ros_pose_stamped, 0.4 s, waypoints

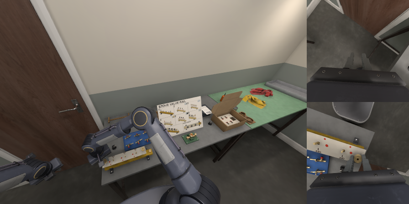R 415 169 98, 0 0 -100, -38 93 0, 24. L 435 422 131, 33 20 -92, 50 -86 0, 24. Base. Head -20 39. Camera 54 -27 799, 73 -27 -62, -34 -94 0
right_pose: {position: {x: 0.4150, y: 0.1693, z: 0.0979}, orientation: {x: 0.193, y: -0.981, z: 0.001, w: 0.000}}
right_gripper: {position: 0.0238}
left_pose: {position: {x: 0.4351, y: 0.4219, z: 0.1309}, orientation: {x: -0.947, y: -0.255, z: -0.189, w: 0.053}}
left_gripper: {position: 0.0236}
base: {forward: 0.0000, left: 0.0000, turn_left: 0.000}
head: {pan: -0.348, tilt: 0.673}

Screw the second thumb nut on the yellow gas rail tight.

right_pose: {position: {x: 0.4152, y: 0.1685, z: 0.0980}, orientation: {x: -0.263, y: -0.965, z: 0.001, w: 0.002}}
right_gripper: {position: 0.0209}
left_pose: {position: {x: 0.4353, y: 0.4220, z: 0.1307}, orientation: {x: -0.947, y: -0.255, z: -0.189, w: 0.053}}
base: {forward: 0.0000, left: -0.0001, turn_left: 0.000}
head: {pan: -0.347, tilt: 0.673}
